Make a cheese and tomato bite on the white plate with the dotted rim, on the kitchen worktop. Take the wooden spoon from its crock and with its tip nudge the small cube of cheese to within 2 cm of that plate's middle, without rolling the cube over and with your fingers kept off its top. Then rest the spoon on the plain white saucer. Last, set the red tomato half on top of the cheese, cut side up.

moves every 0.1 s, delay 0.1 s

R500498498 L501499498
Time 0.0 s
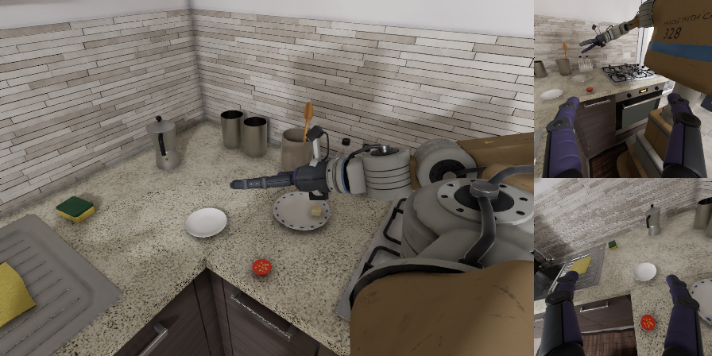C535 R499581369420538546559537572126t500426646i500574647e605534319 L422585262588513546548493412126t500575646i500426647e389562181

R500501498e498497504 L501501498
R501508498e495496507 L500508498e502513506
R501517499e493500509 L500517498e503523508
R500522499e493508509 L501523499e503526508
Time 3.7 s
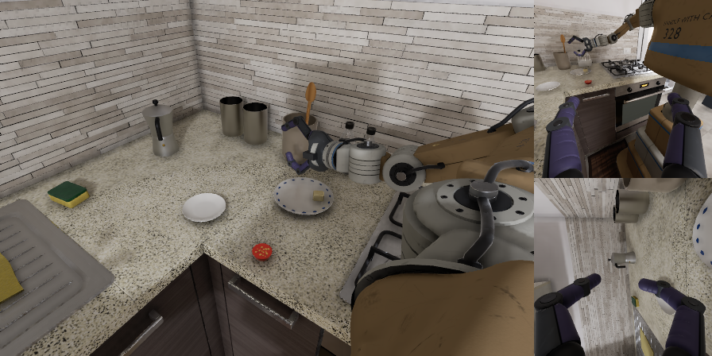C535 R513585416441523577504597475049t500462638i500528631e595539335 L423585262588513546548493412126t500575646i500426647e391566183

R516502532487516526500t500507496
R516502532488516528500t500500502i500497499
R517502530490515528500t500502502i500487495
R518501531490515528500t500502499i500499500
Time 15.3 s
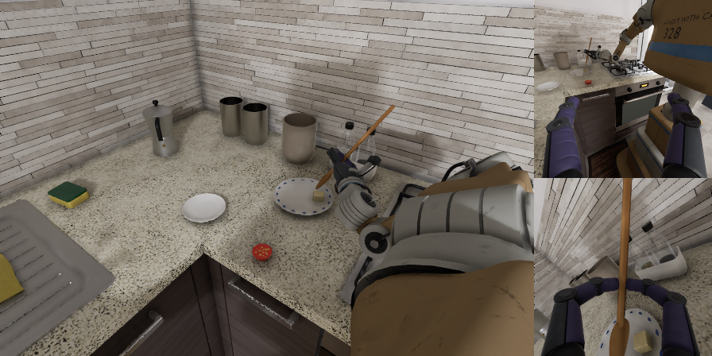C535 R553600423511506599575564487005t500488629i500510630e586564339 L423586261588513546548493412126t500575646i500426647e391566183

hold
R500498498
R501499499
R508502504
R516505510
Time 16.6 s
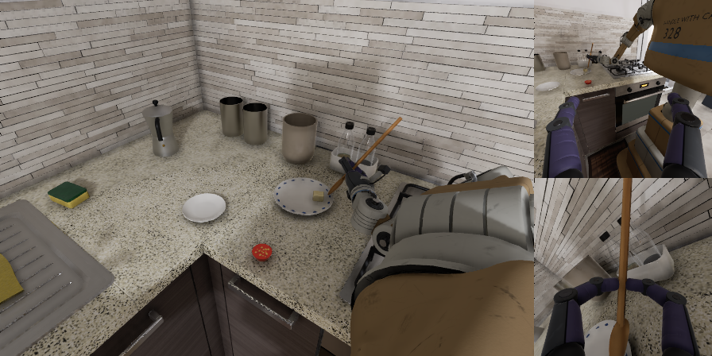C535 R564614432511507599576564487005t500488629i500510630e585569336 L423585261588513546547493412126t500575646i500426647e391566183

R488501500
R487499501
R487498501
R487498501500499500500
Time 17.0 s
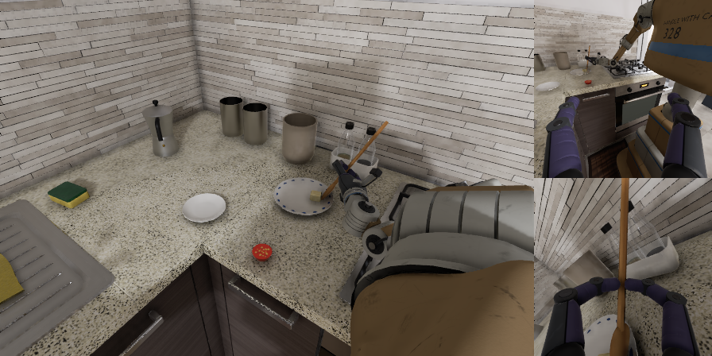C535 R560616433511507599576564487000t500491628i500506628e583574336 L423585261588513546547493412126t500575646i500426647e391566183

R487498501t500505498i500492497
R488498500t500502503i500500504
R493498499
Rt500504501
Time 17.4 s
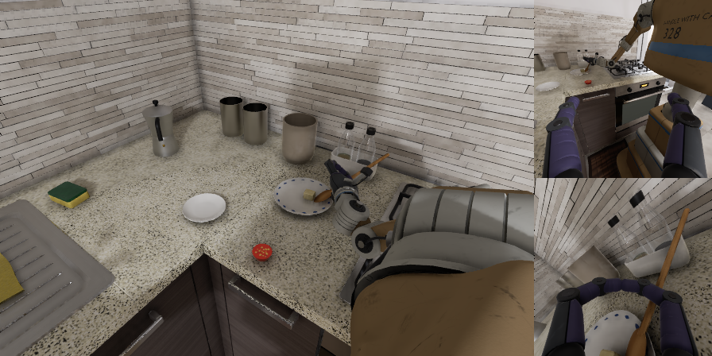C535 R554616434511507599576564487000t500492629i500504629e580576336 L423585261588513546547493412126t500575646i500426647e391566183

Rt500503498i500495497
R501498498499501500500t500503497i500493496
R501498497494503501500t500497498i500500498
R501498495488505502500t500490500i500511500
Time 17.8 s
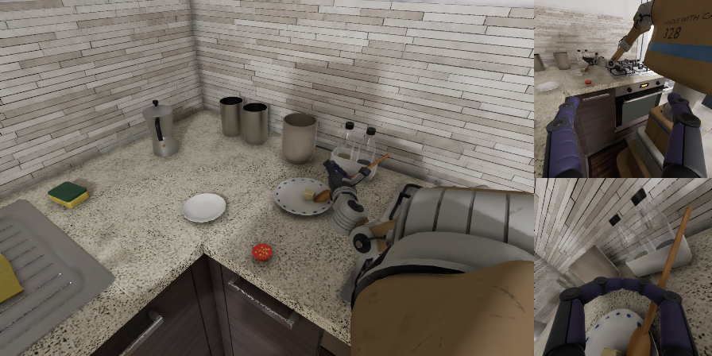C535 R554616434511508599576564487000t500493630i500505631e580576336 L423585261588513546547493412126t500575646i500426647e391566183

R501499493484506502500t500486501i500517500
R501500492481507502500e513477502
R500500491479508502500t500494500e512499490
R501499491478509502500e505525480
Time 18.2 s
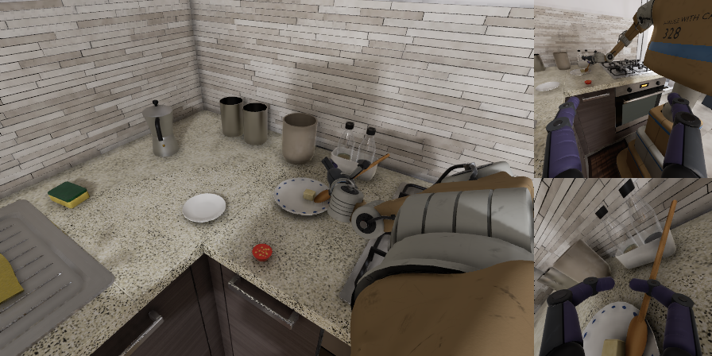C535 R554617432519529594572561467023t500479631i500518630e585566339 L423586261588513546547493412126t500575646i500426647e391566183

R504499492478509502500
R504501492478509502500
R502503492479508502500e460541500
R500503494481507502500e459525511
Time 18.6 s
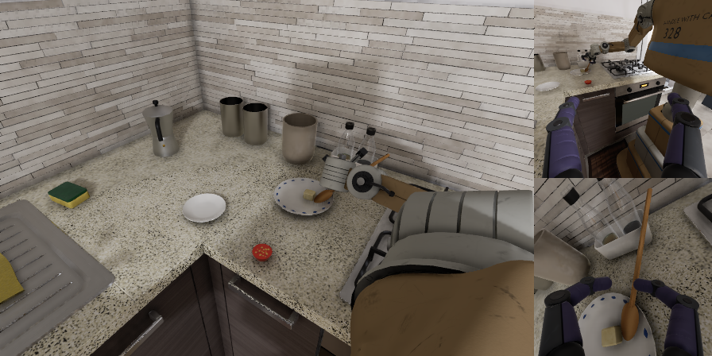C535 R556619428529557577563548440028t500477630i500522630e582581331 L423586262588513546547493412126t500575646i500426647e391566184

R501502495485505501500e465513513
R501501495489504501500
hold
R500499498498501500500
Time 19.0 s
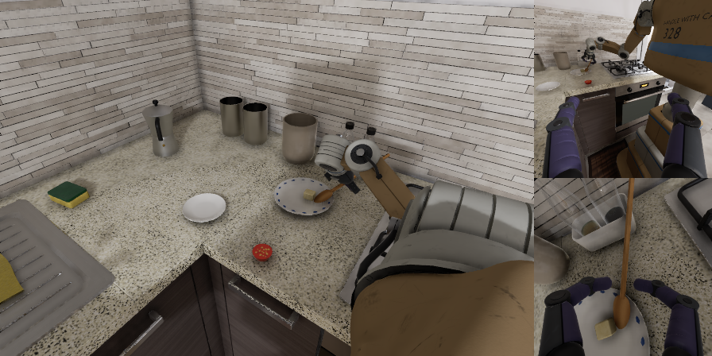C535 R556621426533573559557534425028t500477631i500522630e568588334 L423585261588513546547493412126t500575646i500426647e391566183

hold
hold
hold
hold
hold
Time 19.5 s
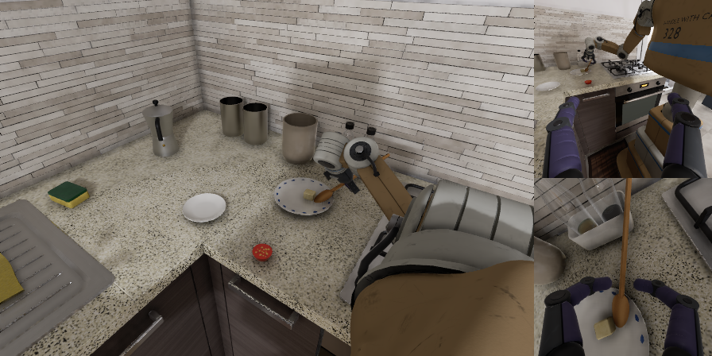C535 R556621426534574558556533424028t500477631i500522630e566589335 L423585261588513546547493412126t500575646i500426647e391566183

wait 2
R503505504
R506512509
R509514511
R508514511
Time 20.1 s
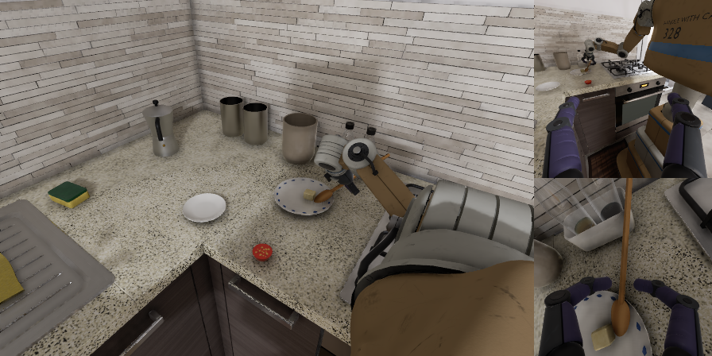C535 R558625429534574557556533424028t500477631i500522630e568586336 L423585261588513546547493412126t500575646i500426647e391566183

R507511508
R505508506
R503504503
hold
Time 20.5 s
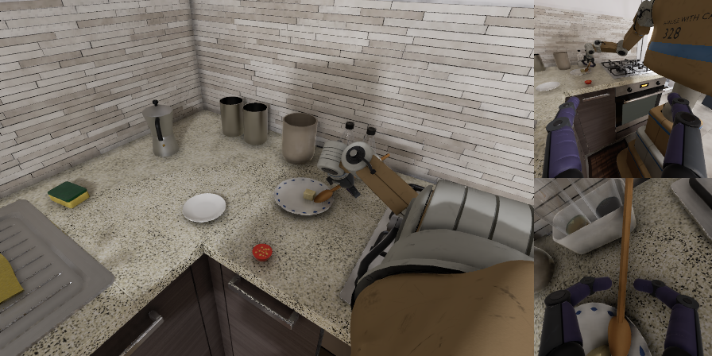C535 R560631433534574557556533424028t500477631i500522630e569583339 L423585261588513546547493412126t500575646i500426647e391566183

hold
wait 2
Rt500507499i500495500
hold
hold
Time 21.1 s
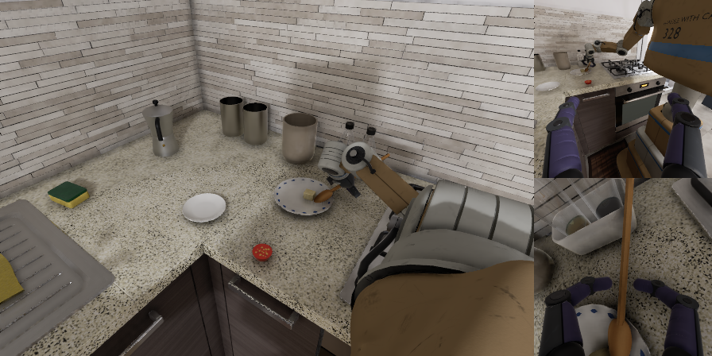C535 R560631433534574558556533424025t500479630i500521630e569583339 L423585261588513546547493412126t500575646i500426647e391566183

Rt500502500i500495500
Rt500501500i500495500
Rt500502500i500495500
Rt500503500i500495500
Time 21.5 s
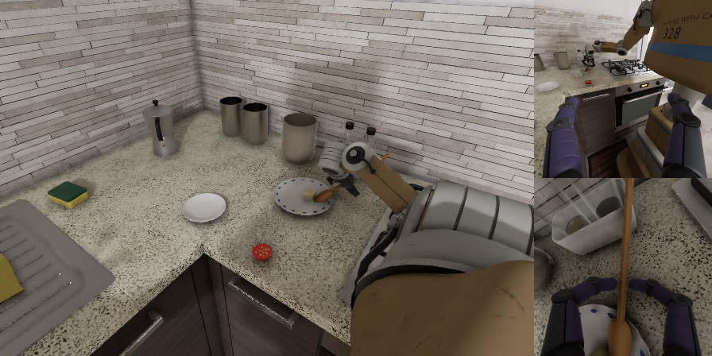C535 R560631433534574558556533424014t500484630i500515630e569583339 L423585261588513546547493412126t500575646i500426647e391566183

Rt500504500i500495500
Rt500504500i500498500
Rt500500499i500497498
Rt500503497i500492495
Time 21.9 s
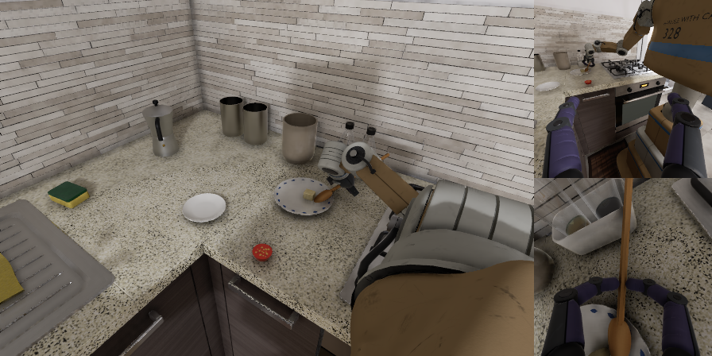C535 R560631433534574558556533424007t500487630i500511631e569583339 L423585261588513546547493412126t500575646i500426647e391566183

Rt500506495i500488492
hold
Rt500508496i500488494
hold
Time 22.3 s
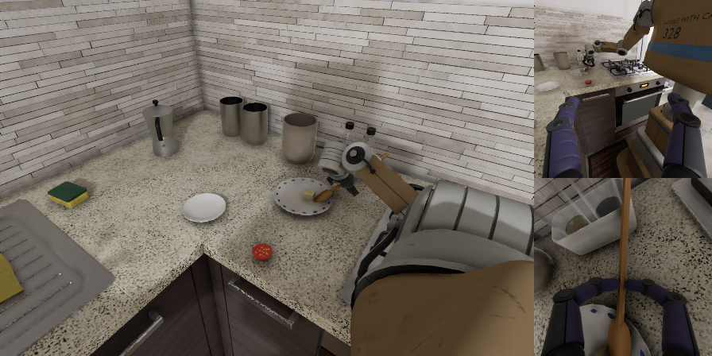C535 R560631433534574558556533424005t500487629i500509629e569583339 L423585261588513546547493412126t500575646i500426647e391566183

hold
hold
R503494498501502498500
R505489497503504495500
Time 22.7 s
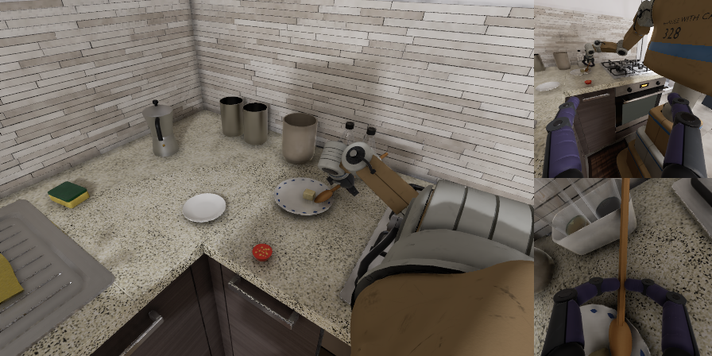C535 R560631433534574558556533424005t500488629i500509630e569583339 L423585261588513546547493412126t500575646i500426647e391566183

R506486496504505493500
R506486495504506492500
R505487496504507492500
R503489497504507492500
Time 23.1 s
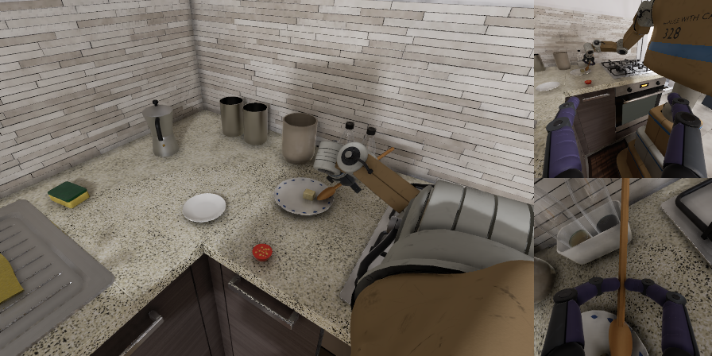C535 R563626432545568558554532422005t500488629i500509630e570581340 L423585261588513546547493412126t500575646i500426647e391566183

R501491498503506492500
R501493498503505494500
R501495499502503496500
hold
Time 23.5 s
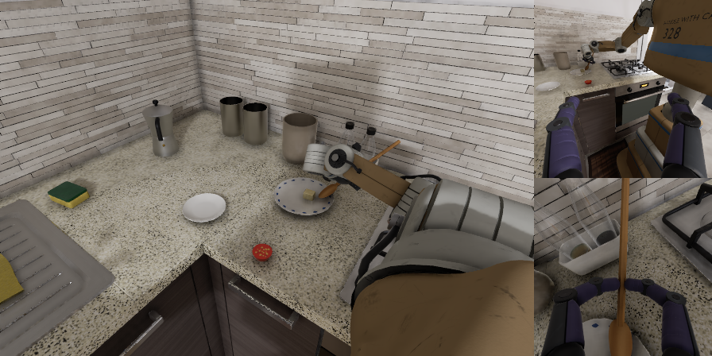C535 R564623432557559557550530419005t500488629i500509630e569578343 L423585261588513546547493412126t500575646i500426647e391566183

hold
hold
hold
R496499498
R491500499501500500500
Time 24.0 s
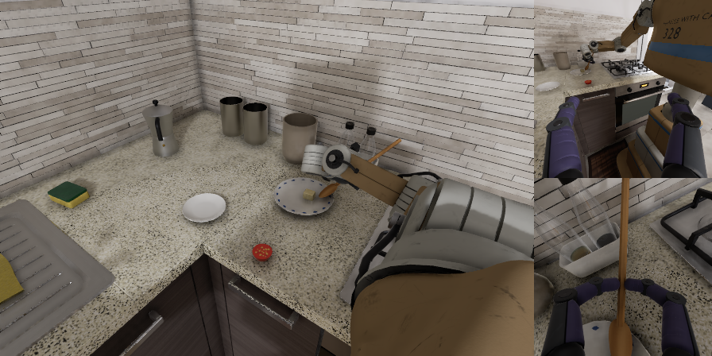C535 R564622432558558556550529418005t500488629i500509630e568577344 L423585261588513546547493412126t500575646i500426647e391566183

R489500499
R489499499
R489498498
R490498498
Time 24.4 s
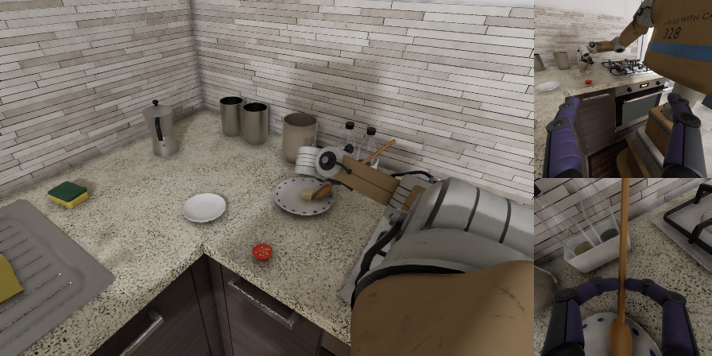C535 R560623432558558557550530419005t500488629i500509630e565577345 L423585261588513546547493412126t500575646i500426647e391566183

R494498499
R498498499
hold
hold
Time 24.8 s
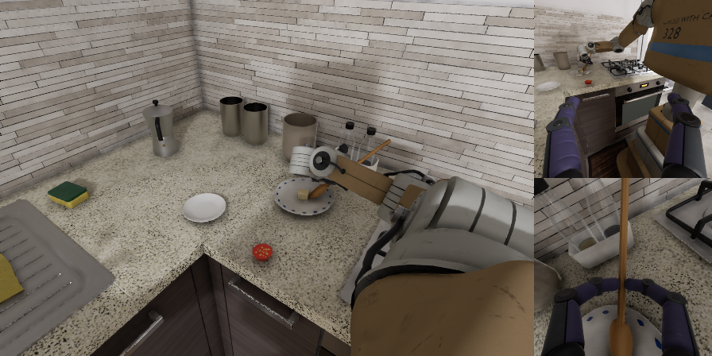C535 R557623432559558557550530418005t500488629i500509630e563578346 L423585261588513546547493412126t500575646i500426647e391566183

R504481497
R503466496499498500500
R485468492496492499500
R464478487493484498500
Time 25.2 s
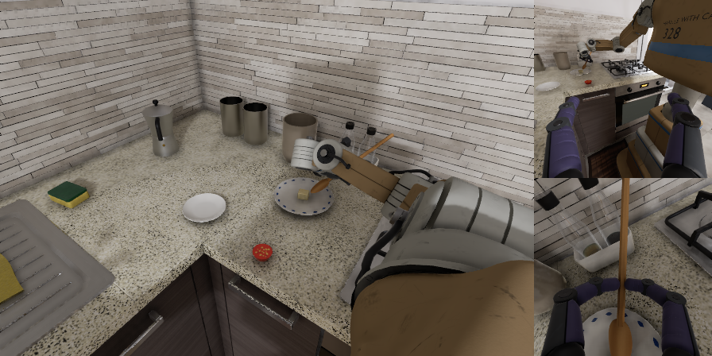C535 R557615432557559558552529420005t500488629i500509630e565578344 L423585261588513546547493412126t500575646i500426647e391566183

R449489484491479498500
R443497484490478498500
R440500483490477498500
R441501484490477498500e462511500
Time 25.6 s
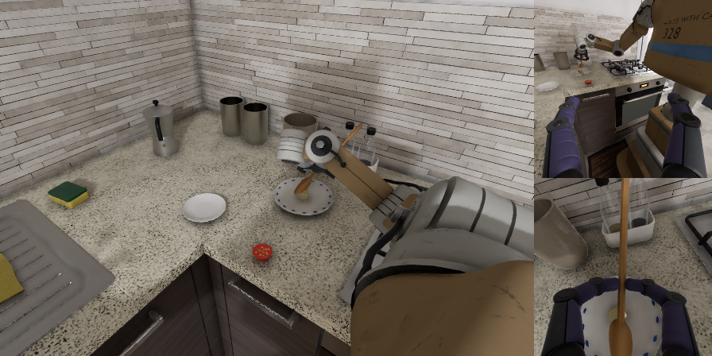C535 R537612426542565564572518434005t500488629i500509630e559584343 L423585261588513546547493412126t500575646i500426647e391566183

R442502484490477498500e456507503
R443503484490476498500e456503502
R443505485489475498500e459501501
R445506485489476498500e464498501
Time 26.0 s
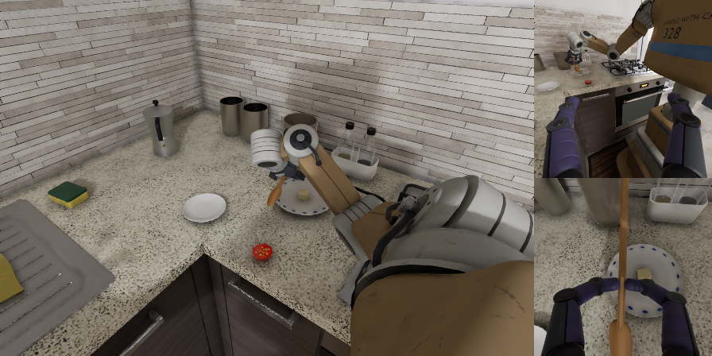C535 R509614419519574564593506465005t500488629i500509630e538588343 L423586261588513546547493412126t500575646i500426647e391566183

R446507485489476498500
R447508486489476498500
R448509486489476498500
R450509486489476499500
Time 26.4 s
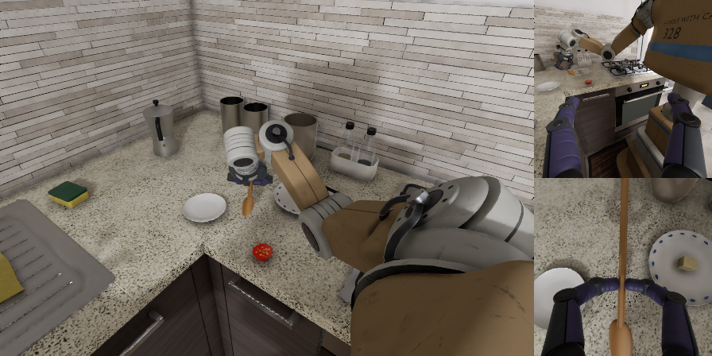C535 R487618414503582556600500495005t500488629i500509630e528586343 L423585261588513546547493412126t500575646i500426647e391566183

R450509486489476499500
R454508487490478499500
R462507489492481499500
R473505492493486500500
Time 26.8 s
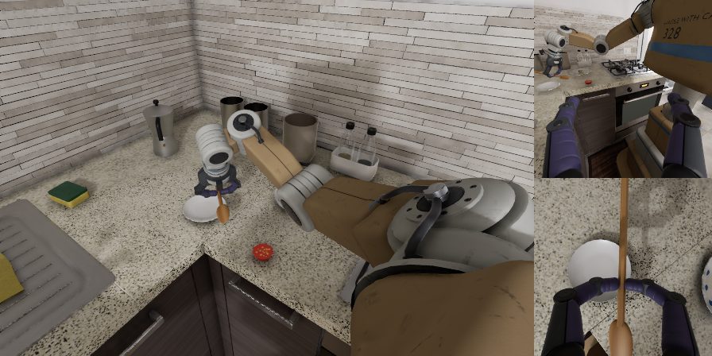C535 R465623409489590541596498530005t500488629i500509630e519573349 L423585261588513546547493412126t500575646i500426647e391566183

R488501497496492500500
hold
hold
hold
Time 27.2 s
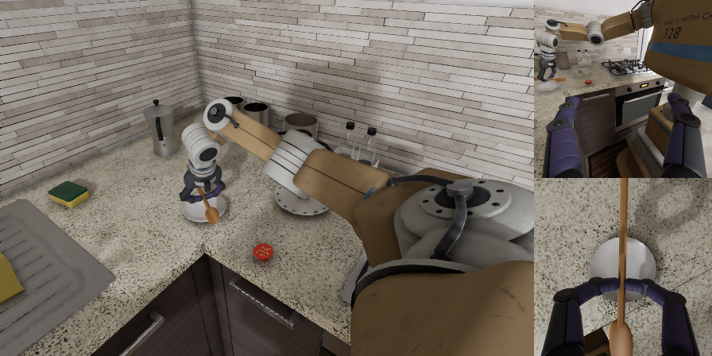C535 R458625407485593534591499542005t500488629i500509630e515561353 L423586261588513546547493412126t500575646i500426647e392566183

hold
hold
R501507497501501501500e501501500
R502515497502501502500e504505500
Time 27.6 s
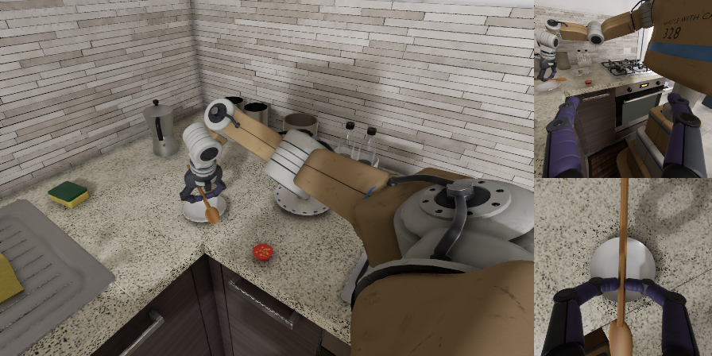C535 R458625407484593534591500542005t500488629i500509630e515561353 L423585261588513546547493412126t500575646i500426647e392566183

R502517498502500502500e504507499
R502515498502500501500e503505499
R502512498502500501500e501504499
R501508498502500501500e500504499
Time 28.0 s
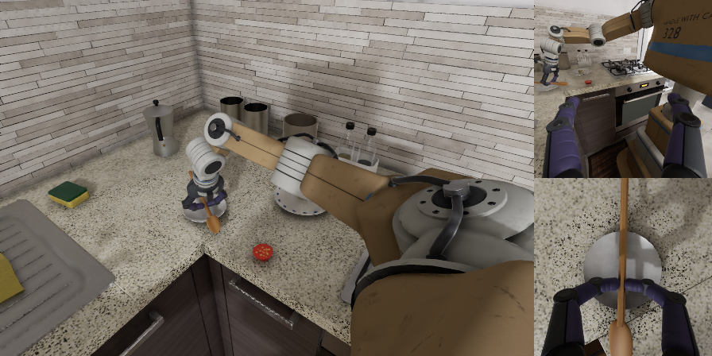C535 R458632407483592536591500542005t500488629i500509630e517564353 L423586261588513546547493412126t500575646i500426647e392566183

R501503497501500501500
hold
R501498498
hold
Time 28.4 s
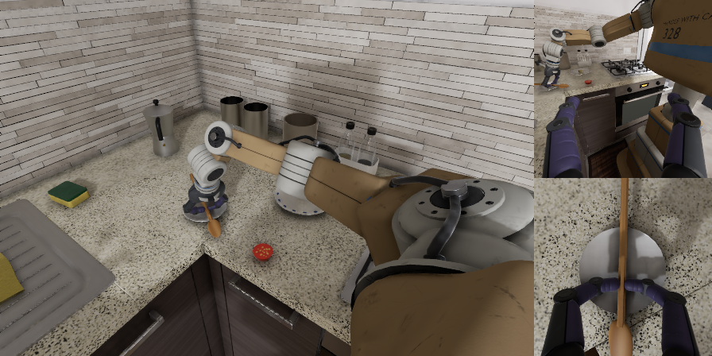C535 R458635407482591538591501542005t500488629i500509630e519565353 L423585261588513546547493412126t500575646i500426647e392566183

Rt500505498i500491495
R501498498501500500500t500502499i500497498
R501498498502500501500t500499500i500501500
R501498498503500501500t500497499i500503500e502499501
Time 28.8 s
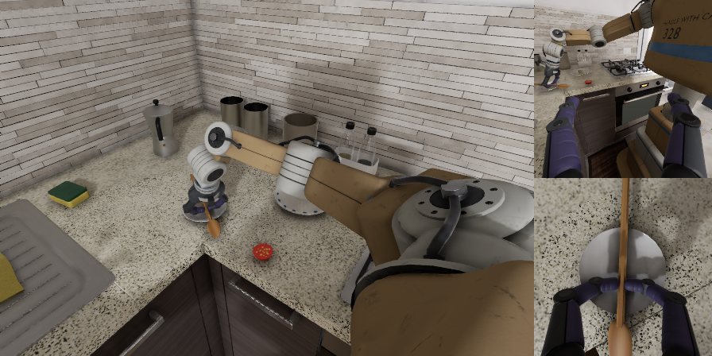C535 R458635407482591538591500542006t500487630i500510630e519565353 L423585261588513546547493412126t500575646i500426647e392566183

R501497498503500501500t500495500i500505500e502498501
R501490498t500483500i500518500e500495502
R502481497t500480506i500525507e501492503
R505472494501500501500t500483507e505492504
